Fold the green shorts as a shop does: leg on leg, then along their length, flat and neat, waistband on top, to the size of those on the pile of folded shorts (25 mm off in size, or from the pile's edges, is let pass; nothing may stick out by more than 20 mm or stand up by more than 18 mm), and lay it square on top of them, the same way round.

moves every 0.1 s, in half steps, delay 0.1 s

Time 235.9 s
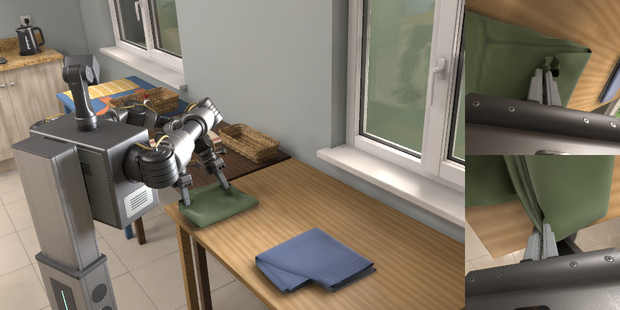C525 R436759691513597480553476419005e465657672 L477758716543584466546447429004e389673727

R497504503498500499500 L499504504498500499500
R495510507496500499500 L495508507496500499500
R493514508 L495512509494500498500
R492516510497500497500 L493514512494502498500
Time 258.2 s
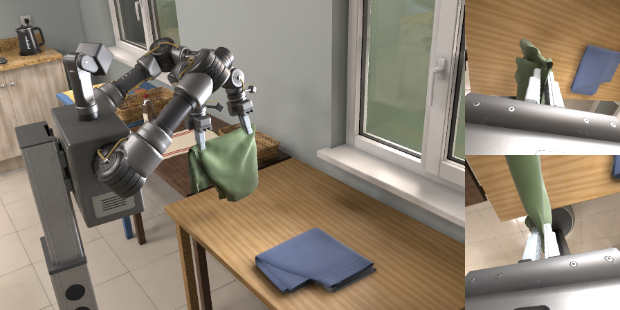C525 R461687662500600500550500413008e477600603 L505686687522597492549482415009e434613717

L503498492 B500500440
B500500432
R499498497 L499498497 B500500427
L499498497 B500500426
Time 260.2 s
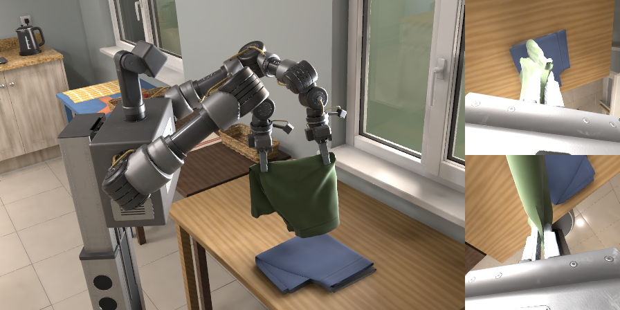C525 R516687615500600500507500400008e501600556 L567686619517597484507482402009e513613677

B537500500
B523500500
hold
hold
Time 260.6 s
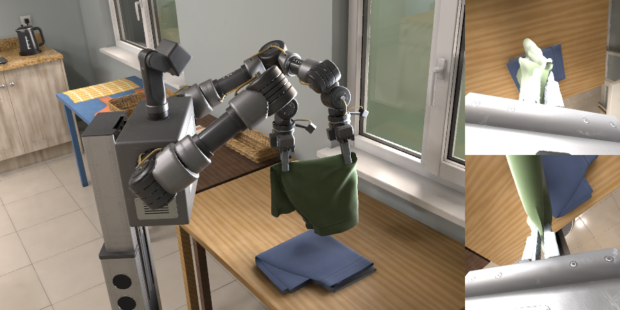C525 R530687615499600500507500400008e517600555 L581687618516597484507483402009e529613677

B500500500
hold
hold
hold
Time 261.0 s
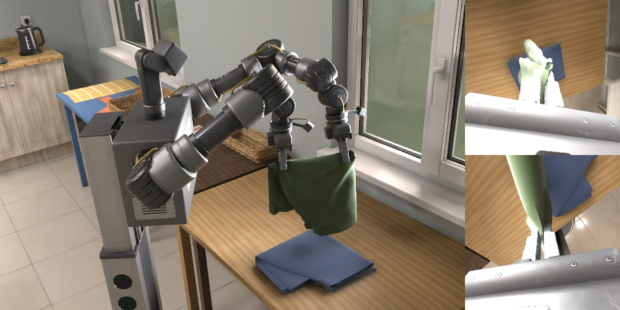C525 R529687615500600500507500400008e517600555 L580686618517597484507482402009e529613677

hold
hold
hold
hold
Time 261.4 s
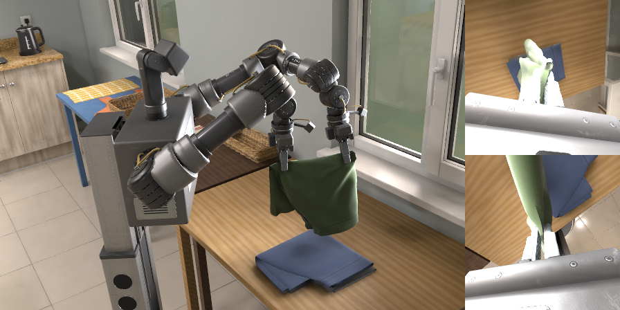C525 R529686615500600500507500400008e517600555 L580686618517597484507482402009e529613677

hold
hold
hold
hold
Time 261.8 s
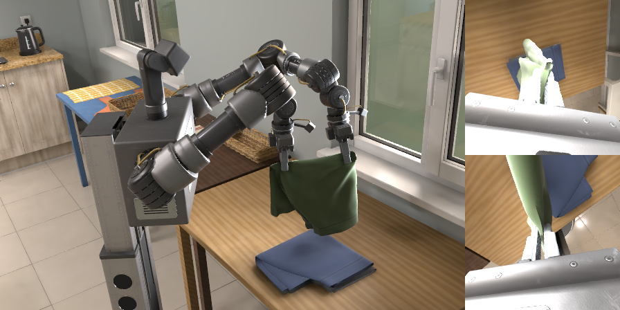C525 R529687615500600500507500400008e517600555 L580686618517597484507482402009e529613677

hold
hold
hold
hold
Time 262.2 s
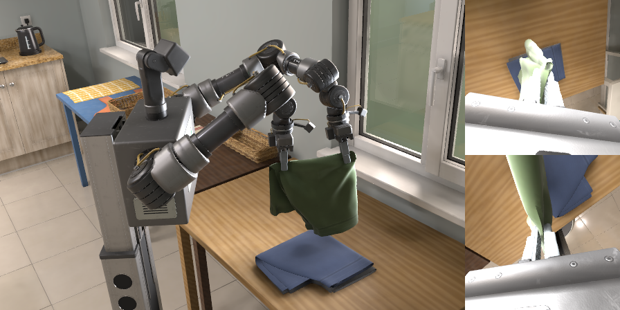C525 R529687615500600500507500400008e517600555 L580686618517597484507482402009e529613677

hold
hold
hold
hold
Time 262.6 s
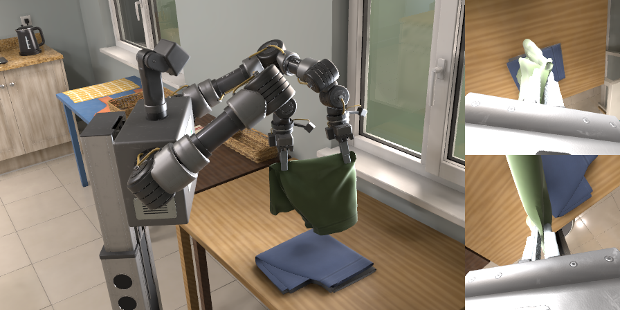C525 R529687615500600500507500400008e517600555 L580686618517597484507482402009e529613677

hold
hold
hold
hold
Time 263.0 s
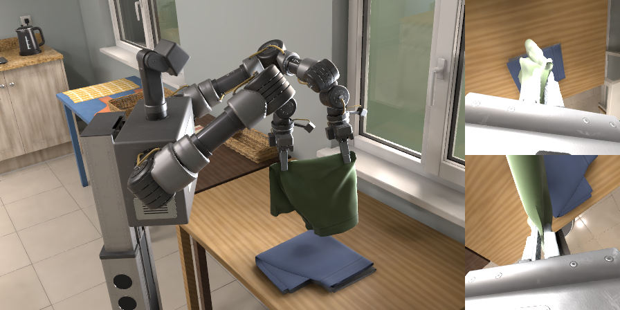C525 R529687615500600500507500400008e517600555 L580686618517597484507482402009e529613677

hold
hold
hold
hold
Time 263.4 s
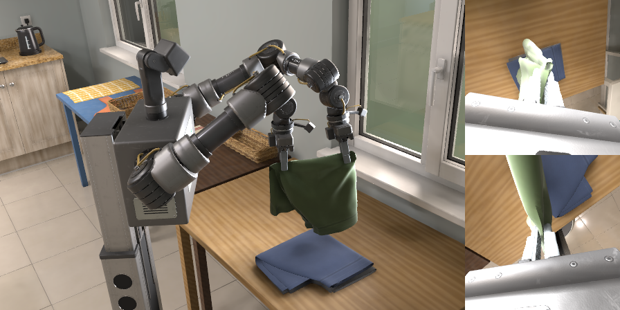C525 R529687615500600500507500400008e517600555 L580686618517597484507482402009e529613677

hold
hold
hold
hold
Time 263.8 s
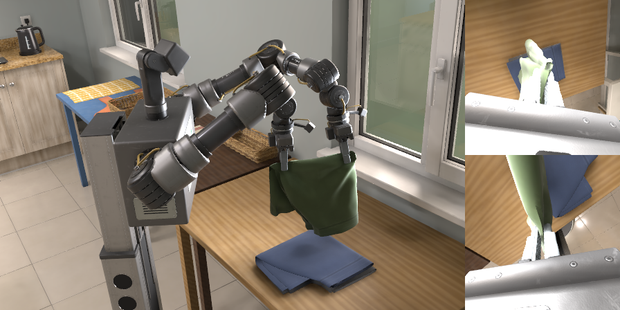C525 R529687615500600500507500400008e517600555 L580686618517597484507482402009e529613677

hold
hold
hold
R501500492500498500500 L501500496
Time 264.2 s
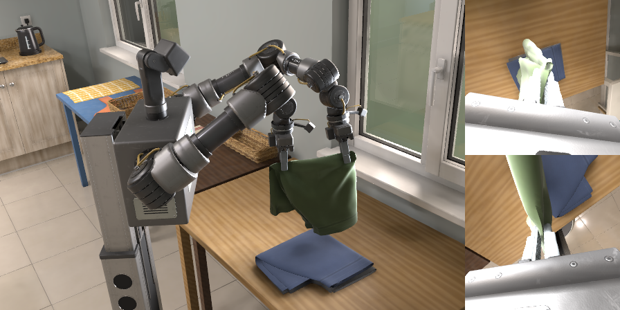C525 R529687615500600500507500400008e517600555 L580686618517597484507482402009e529613677

R504500482 L503500491498498499500
R508500471500494500500 L507500481496494499500
R512500462498492499500 L512498474494492498500
R516500450498490499500 L514498469494490498500
